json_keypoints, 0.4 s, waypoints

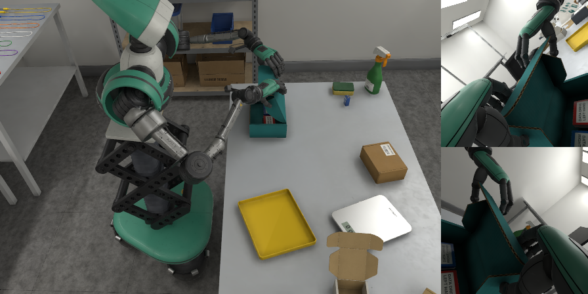R 528 77 935, 42 31 -85, 49 71 50, 56, tips 13 9 124, 21 81 126, 4 80 125, -12 76 122, -27 77 109. L 530 234 935, 41 -33 -85, -46 73 -51, 56, tips 13 -10 124, 21 -81 125, 4 -80 125, -13 -75 122, -28 -77 109. Base. Camera 440 -1217 1917, -8 71 -70, 100 5 -6
{"right": {"points": [476.7, 40.7, 1037.2, 508.8, 50.4, 915.9, 546.3, 104.6, 954.0], "thumb": [13.5, 9.5, 124.0], "index": [20.7, 81.2, 125.6], "middle": [4.1, 80.1, 125.3], "ring": [-12.3, 75.7, 121.5], "little": [-27.5, 77.2, 109.0]}, "left": {"points": [480.2, 273.8, 1036.8, 512.5, 261.1, 915.8, 547.0, 206.0, 954.5], "thumb": [13.2, -9.9, 124.0], "index": [20.6, -81.3, 125.5], "middle": [4.0, -79.8, 125.4], "ring": [-12.6, -75.3, 121.8], "little": [-27.5, -77.3, 109.2]}, "base": [0.0, 0.0, 0.000]}

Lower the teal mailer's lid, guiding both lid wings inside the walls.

{"right": {"points": [456.2, 23.3, 1011.1, 491.8, 48.3, 893.5, 518.5, 101.4, 935.3], "thumb": [14.4, 12.8, 123.9], "index": [20.9, 79.2, 125.6], "middle": [4.1, 80.3, 125.3], "ring": [-12.3, 75.5, 121.5], "little": [-27.4, 77.0, 109.0]}, "left": {"points": [461.2, 291.5, 1010.7, 495.7, 264.0, 893.3, 520.0, 210.0, 935.7], "thumb": [14.4, -11.7, 124.1], "index": [20.8, -80.1, 125.5], "middle": [4.0, -79.9, 125.4], "ring": [-12.7, -75.1, 121.8], "little": [-27.6, -77.1, 109.2]}, "base": [0.1, -0.2, 0.000]}
